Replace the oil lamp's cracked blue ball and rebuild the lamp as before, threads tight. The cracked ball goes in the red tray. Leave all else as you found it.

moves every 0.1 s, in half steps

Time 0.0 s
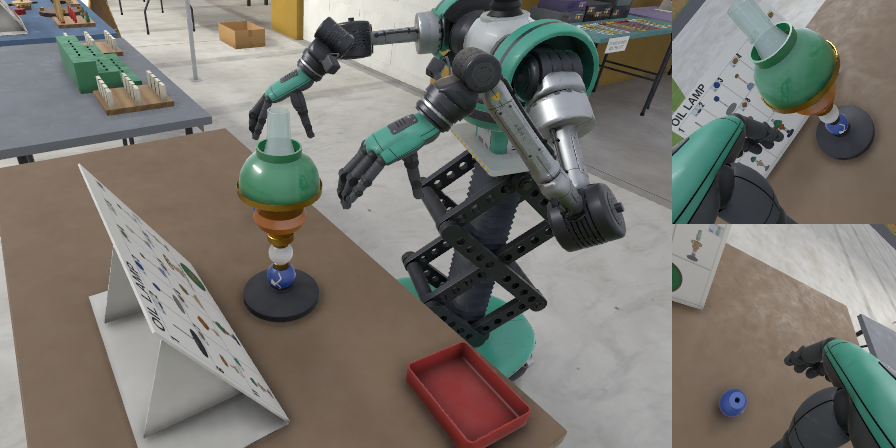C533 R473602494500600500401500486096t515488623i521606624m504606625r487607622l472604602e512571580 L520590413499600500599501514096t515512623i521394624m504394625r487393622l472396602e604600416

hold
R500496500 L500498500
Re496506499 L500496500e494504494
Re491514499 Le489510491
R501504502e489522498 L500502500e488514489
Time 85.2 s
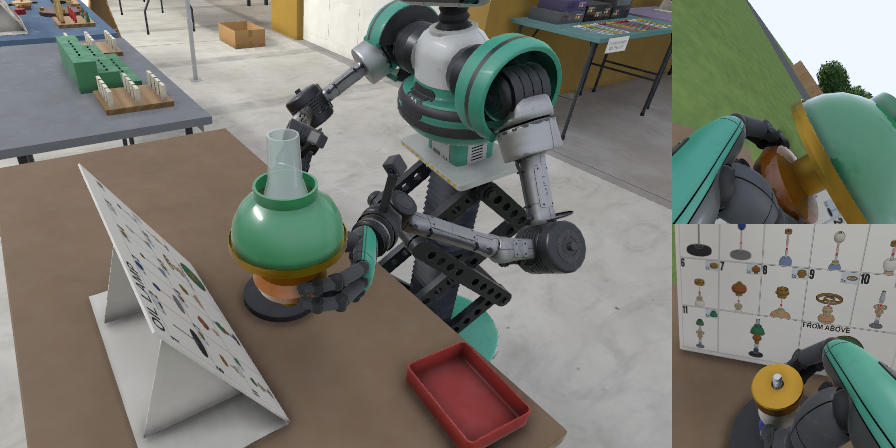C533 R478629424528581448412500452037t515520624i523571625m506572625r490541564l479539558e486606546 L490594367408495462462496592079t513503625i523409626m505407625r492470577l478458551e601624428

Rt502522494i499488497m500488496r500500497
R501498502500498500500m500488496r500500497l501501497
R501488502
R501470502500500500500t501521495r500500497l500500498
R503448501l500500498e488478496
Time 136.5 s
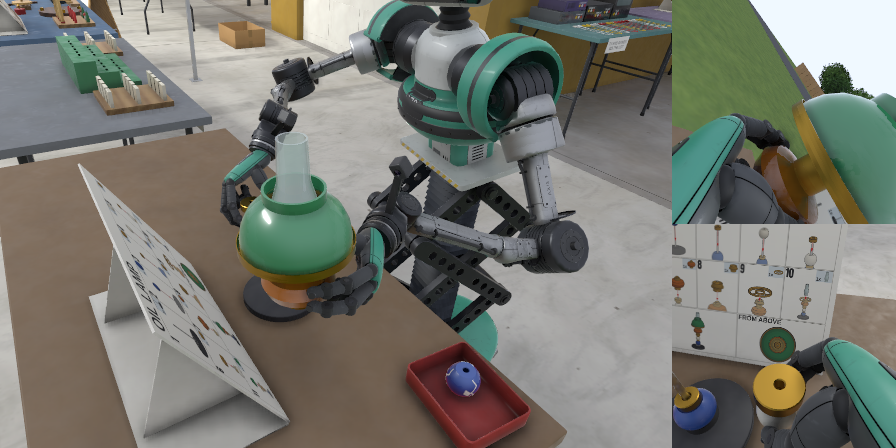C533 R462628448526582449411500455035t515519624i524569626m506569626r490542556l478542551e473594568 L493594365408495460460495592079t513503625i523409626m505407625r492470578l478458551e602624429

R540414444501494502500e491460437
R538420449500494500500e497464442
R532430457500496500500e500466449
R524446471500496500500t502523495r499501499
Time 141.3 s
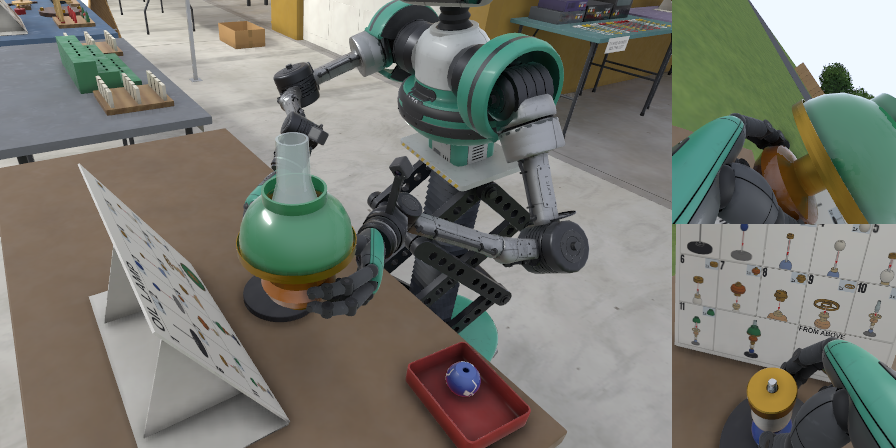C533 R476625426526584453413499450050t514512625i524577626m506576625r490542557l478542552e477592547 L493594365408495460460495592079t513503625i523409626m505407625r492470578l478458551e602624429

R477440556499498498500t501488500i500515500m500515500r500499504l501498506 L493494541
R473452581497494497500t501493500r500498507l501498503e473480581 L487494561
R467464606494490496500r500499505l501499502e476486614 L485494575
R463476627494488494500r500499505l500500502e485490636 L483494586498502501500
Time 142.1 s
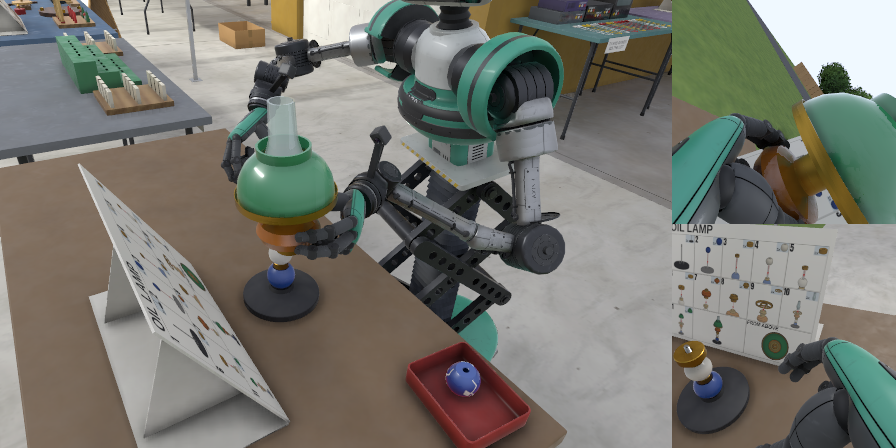C533 R463612469536579451420500441075t515501625i524592626m506591625r490540566l478540559e474586592 L487594394408495460461495592079t513503625i523409626m505407625r492470578l478458551e597631438

R462482638494486494500e546472624 L481494593499502503500
R462482638493486492500l500499501e555470612 L480494591
R462482638493486492500 L482496589498502501500
R463482633494486494500 L485500579498502501500
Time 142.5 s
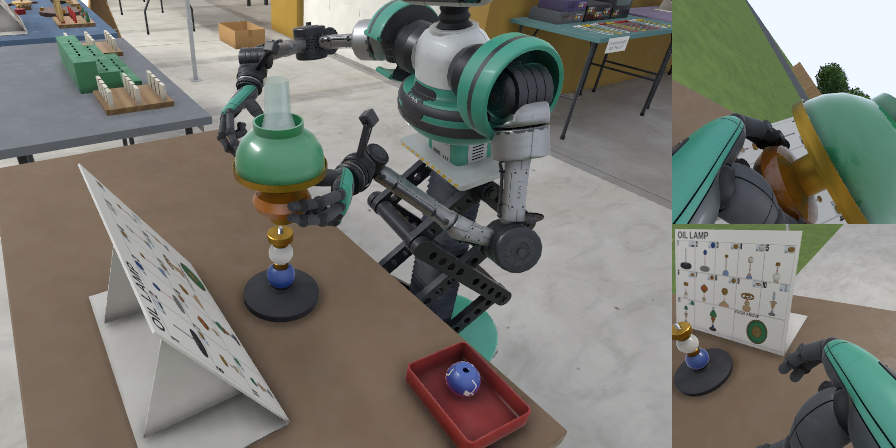C533 R457609493543576451425500434075t515501625i524592626m506591625r490540566l478539560e484580616 L483594411408494461461495592079t513503625i523409626m505407625r492470578l478458551e590635446

R466482624494486494500 L488508563
R474486598494490496500 L491520541
R481490568495492498500 L495532523
R491494535 L499534511
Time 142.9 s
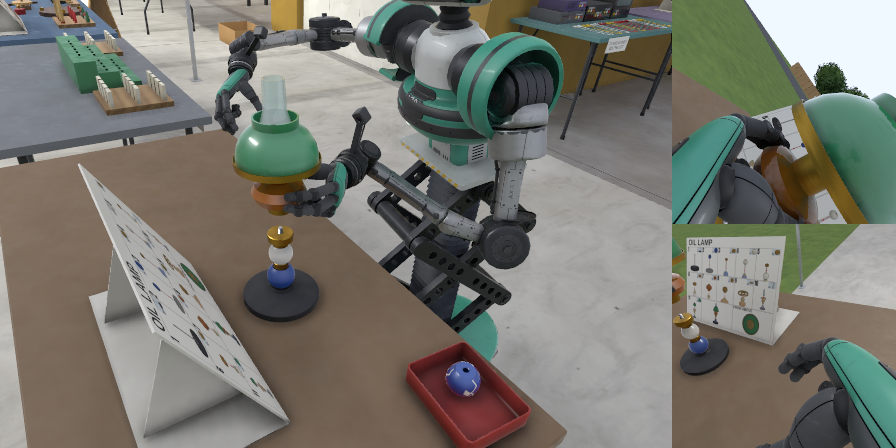C533 R450606517549573452430499429075t515501625i524592626m506591625r490540566l478539560e493576626 L481598422408494461461496592079t513503625i523409626m505407625r492470578l478458551e589637450

R496496512499498498500 L501530504
L500516500
L500504500
R501500502
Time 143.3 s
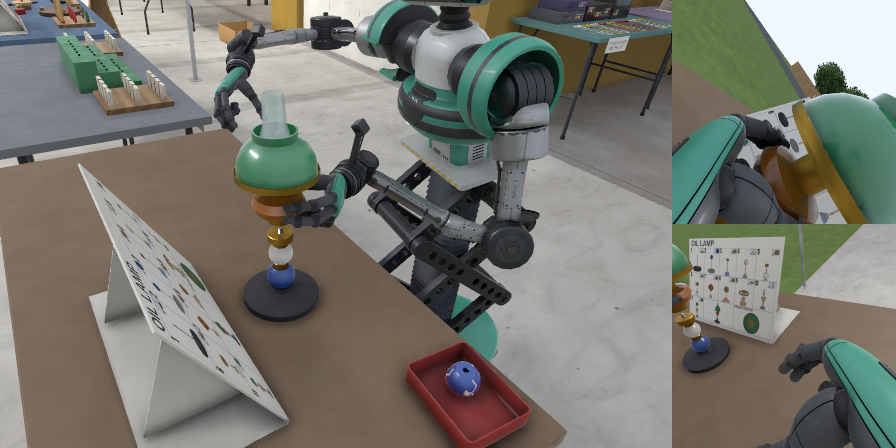C533 R450605518550572452431500428075t515501625i524592626m506591625r490540566l478539560e494576627 L481603423408494462462496592079t513503625i523409626m505407625r492470578l478458551e591637451

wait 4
R502500499
hold
hold
hold
L503506501
L503512501
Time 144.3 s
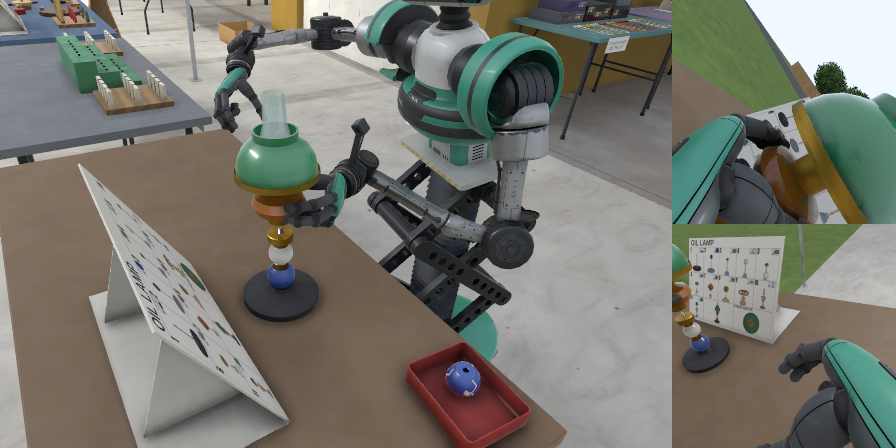C533 R450605518550572452431500428075t515501625i524592626m506591625r490540566l478539560e494576627 L481603423408494461462496592079t513503625i523409626m505407625r492469578l478458551e591637451

L503516501
L500512500
L500510500
L501508502
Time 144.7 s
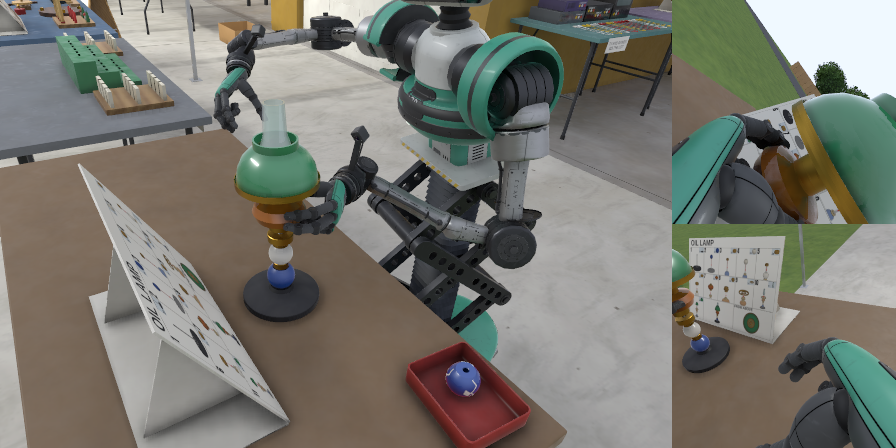C533 R450605518550572452431500428075t515501625i524592626m506591625r490540566l478539560e494576627 L481607423408494461462496592079t513503625i523409626m505407625r492470578l478458551e592637451

L503508501
L501508502e504498492
L500506500
hold
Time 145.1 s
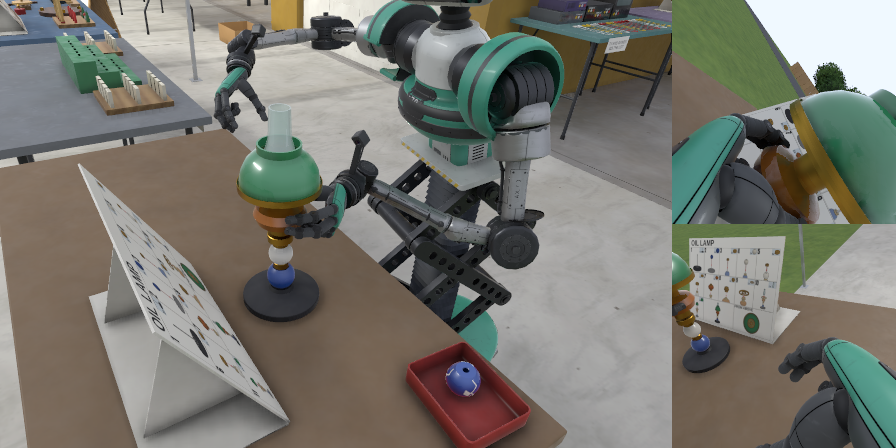C533 R450605518550572452431500428075t515501625i524592626m506591625r490540566l478539560e494576627 L481608423408493461462496592079t515502626i524409626m505406625r492469579l478458551e593636450

L499502503500500500500r499501498
Lr498501497
Lr498502496
Lt501478501i500501500m501503500r499492490l501503509
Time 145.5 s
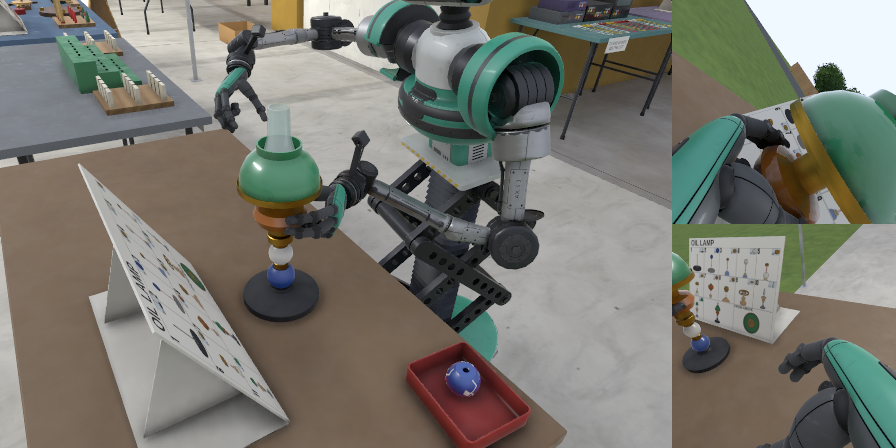C533 R450605518550572452431500428075t515501625i524592626m506591625r490540566l478539560e494576627 L481608423408493461461496592079t515502626i524409626m505406625r490470576l478458551e593636450

Lt500496501m501504500r500490489l501502508
Lt500491501i499505500m501507500r501492490l501501504
Lt499490501i499509501m501511500r501498495l500499498
L500500500500502500500r500500497
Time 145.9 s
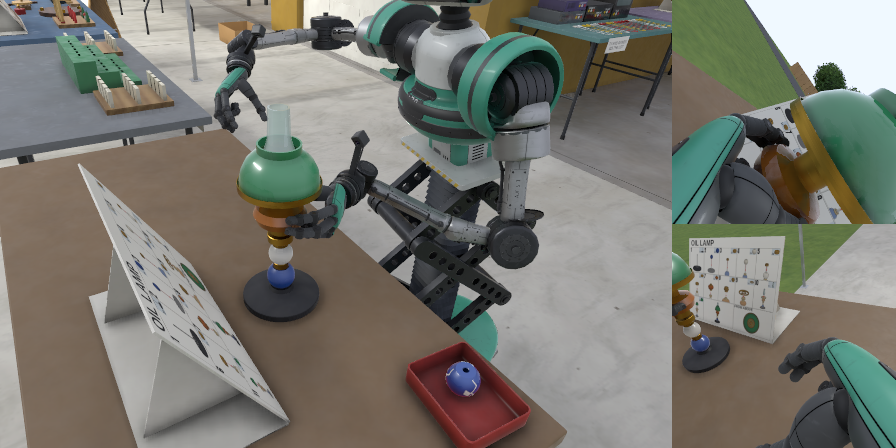C533 R450605519550572452431500428075t515501625i524592626m506591625r490540566l478539560e494576627 L481608423408493461462496592081t516502625i524407626m506405625r490461564l479460556e593636450

L499500498499512498500r500500497l500500498
L501500496499524496500t500488501i499507500r500500497l500499498
L502502489498546494500r500500497l500499498
L501502485498566494500
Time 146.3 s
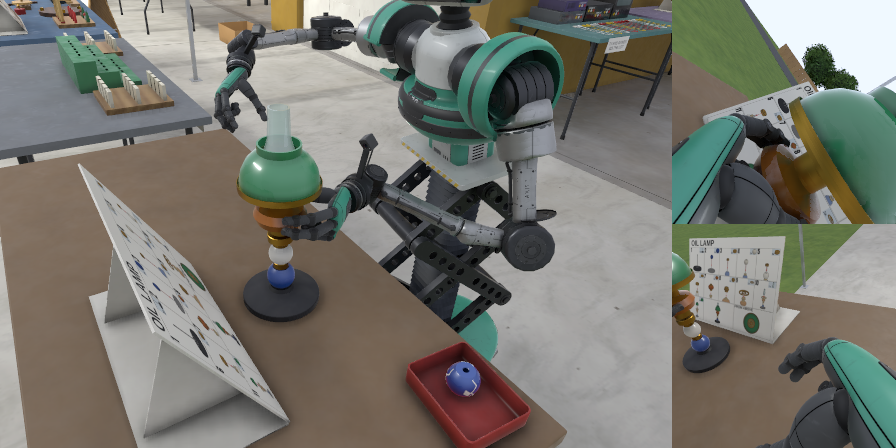C533 R450605519550572452431500428075t515501625i524592626m506591625r490540566l478539560e494576627 L481608422403495477478497597081t517503625i525408626m506406625r491461561l479459554e600633443

L502502480496582493500t498487502m500508500r500499497l500499498
L500502481496588495500
L497500484496588495500t496486502i499505501l500499498
L496500489496582495500r500499499
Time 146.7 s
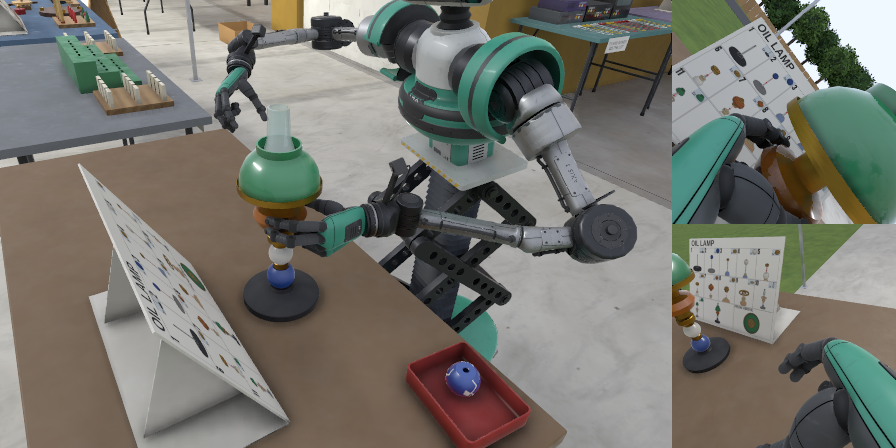C533 R450605519550572452431500428075t515501625i524592626m506591625r490540566l478539560e494576627 L481608422404497529529499596081t518504625i525408625m506406625r491460558l478458552e617610420

L494502489496578495500
L493504492497576497500t495487501i499507500r499499499
L491504492497578499500
L488504496499582498500t494489501r499499499
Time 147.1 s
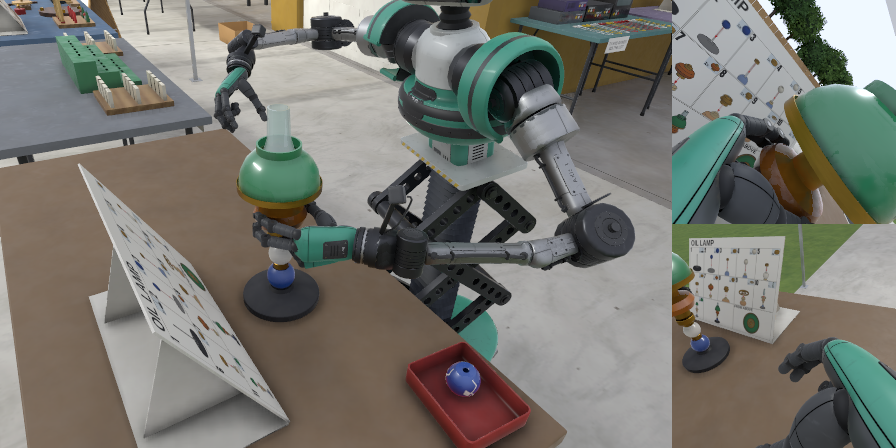C533 R450605519550572452431500428075t515501625i524592626m506591625r490540566l478539560e494576627 L480607421439499579580500561081t518501626i525406625m506404625r490460557l478458551e610612418

L485504499499584498500i498509501m501511500r500498499e373512469
L484502501497584499500
L485502505498584501500
L486500507498580501500
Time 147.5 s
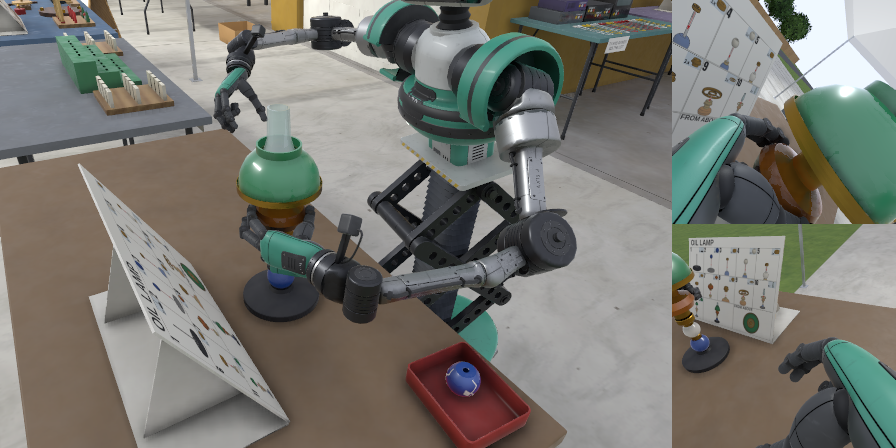C533 R450605518550572452431500428075t515501625i524592626m506591625r490540566l478539560e494576627 L479607420493499600600500507081t518501626i525406625m506404625r490458556l478458551e582612412

L486500509496572499500
L489500510496564499500t493490501i499510501r500499499
L493498511496550501500
L497498510498536501500
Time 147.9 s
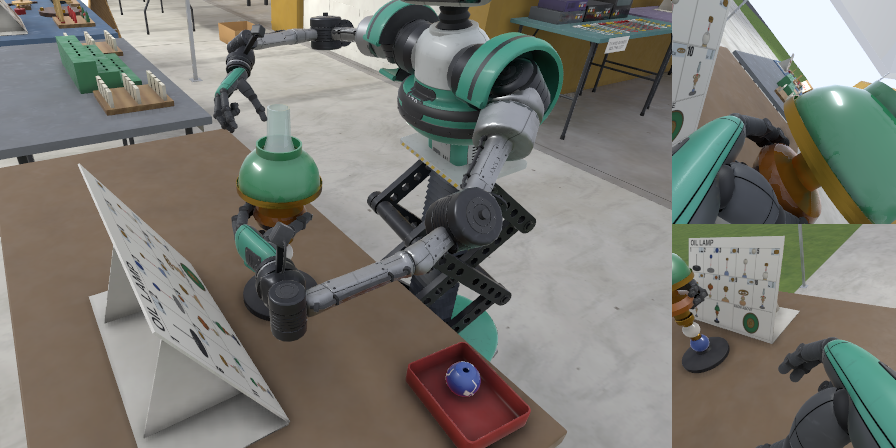C533 R450606519550572452431500428075t515501625i524592626m506591625r490540566l478539560e494576627 L478607421535499594594500465081t516502626i525406626m506404626r490457556l478458551e551602415

hold
L503498508499508503500
L504500507
Lt497490501
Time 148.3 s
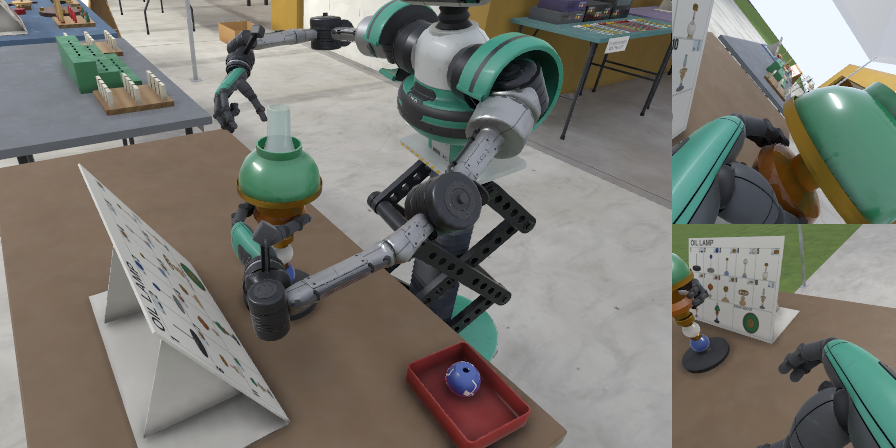C533 R450606519550572452431500428075t515501625i524592626m506591625r490540566l478539560e494576627 L478607421542499591591500458081t515502626i525406626m505404625r490457555l478458551e545597416

L504502507t498493501i499506501m501508500
Lt499498500i500502500m500502500
Lt499501500i500499500m500499500
L503500508498500501500t499502500m500499500
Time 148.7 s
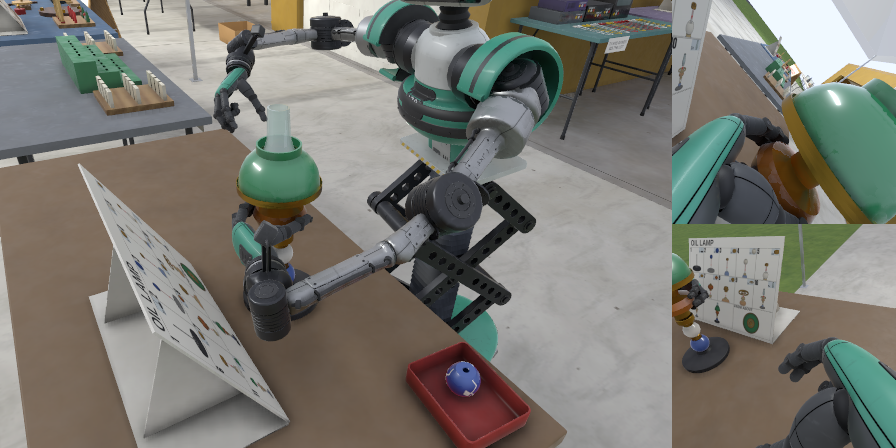C533 R450606519550572452431500428075t515501625i524592626m506591625r490540566l478539560e494576627 L479607421543499590590500457084t516502626i525404625m505402625r490457555l478458551e545598416

L501500504498496501500t500503499i500499500m500499500
L500502494501486502500t500502499m500499500
L500502487501472502500t500505499i499494500m500494500r500501502l500501501
L507504483500454500500t500506498i499493499m501494500r500502504l500502504
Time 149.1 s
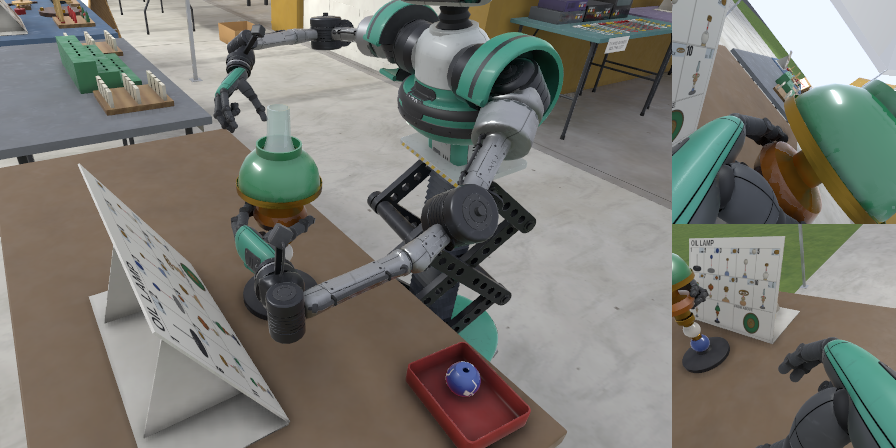C533 R450605519550572452431500428075t515501625i524592626m506591625r490540566l478539560e494576627 L479607419530500595595500470093t515506625i525399625m505397625r490458556l478458551e552602415

L516504484498440501500t500505499i498494499m501495500r500502507l501503504e650552474
L521502487501432502500t500503499m501499500r500500505l501502505e670536478
L525500492501428502500t500502500i500499500r500501503l500500503e672518490
L526502495501426502500t500501500r500500502l500500503e665508507
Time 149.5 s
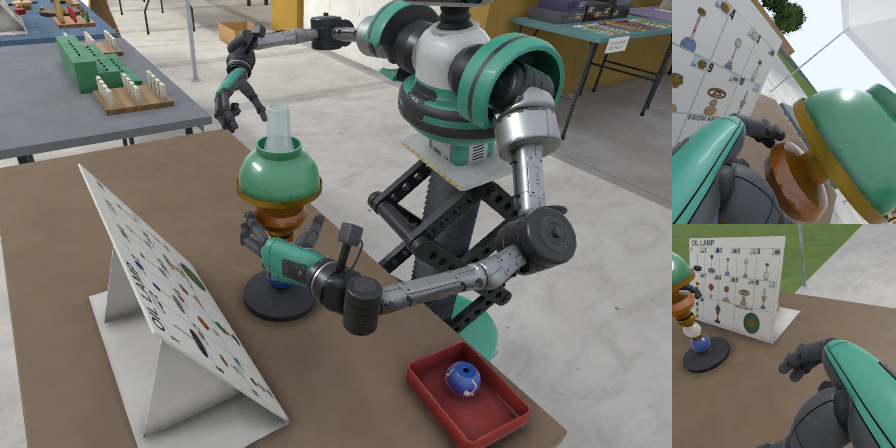C533 R450605518550572452431500428075t515501625i524592626m506591625r490540566l478539560e494576627 L482607416484500599599500516096t515510623i524394624m506394625r490459562l478461557e584609410

L528502501500426500500t500501500r500500502l500500503e650512531
L526502508502424499500r500500502l500500502e636518553
L526502514501420502500r500500502l500500502e624512561
L524500519501418502500
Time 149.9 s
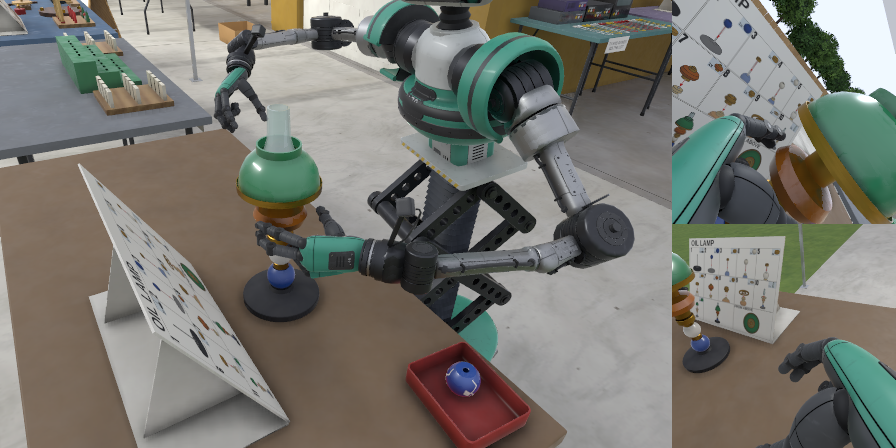C533 R450605519550572452431500428075t515501625i524592626m506591625r490540566l478539560e494576627 L485608418436501576576500564096t515511623i524395624m506394625r490459565l478461559e612611419

L520498523501422502500r500501501
L515494525499426504500e546464503
L512498528499426504500e513502513
L507502532501416502500e476580561
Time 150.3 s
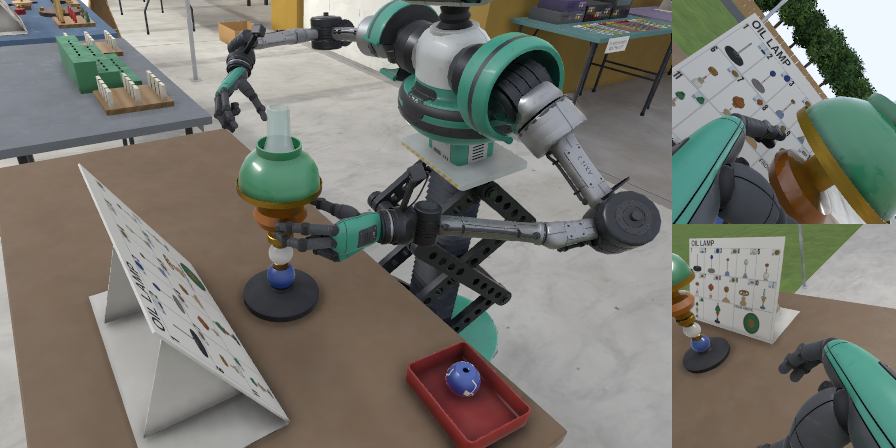C533 R450605519550572452431500428075t515501625i524592626m506591625r490540566l478539560e494576627 L487607420408499540540501592096t515511623i524395624m506394625r490460566l478461560e624606422

L500504538500404500500e431644614
L490500546502398499500
L483498548501398502500
R498500501 L471498544501396502500e301586636
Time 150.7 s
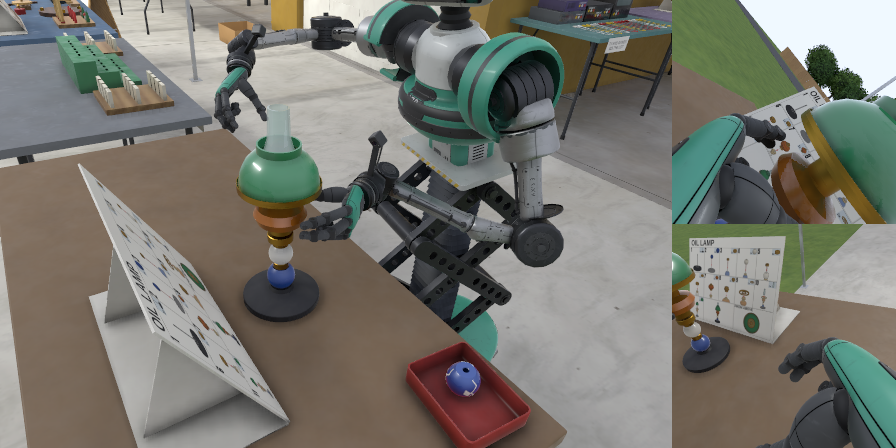C533 R450605519550572452431500428075t515501625i524592626m506591625r490540566l478539560e494576626 L487610424408500462462500592096t515511623i524395624m506394625r490460566l478461560e604634449

L459496535501392502500e275536602
L455494522499394503500e275494583
L455494511498400501500e294460553
L466494501498420501500e340448533
